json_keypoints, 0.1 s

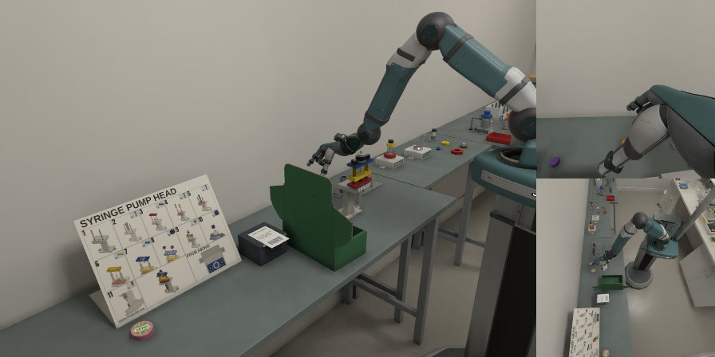R 355 -547 212, 56 -17 -81, -18 -98 7, 69, tips 15 -12 123, 15 101 125, 6 43 74. Base. Camera 1110 591 763, -41 -82 -39, -89 46 -4
{"arm": {"points": [287.1, -526.6, 308.8, 363.0, -502.8, 208.4, 346.5, -590.5, 215.0], "thumb": [15.0, -12.2, 122.8], "index": [15.3, 101.3, 125.1], "middle": [5.9, 43.3, 74.4]}, "base": [0.0, 0.0, 0.000]}

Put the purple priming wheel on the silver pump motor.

{"arm": {"points": [324.7, -542.8, 271.6, 403.7, -517.1, 174.1, 388.4, -605.5, 179.8], "thumb": [15.7, -12.0, 123.4], "index": [15.1, 105.5, 123.4], "middle": [5.9, 43.3, 74.3]}, "base": [-0.1, 0.0, 0.000]}
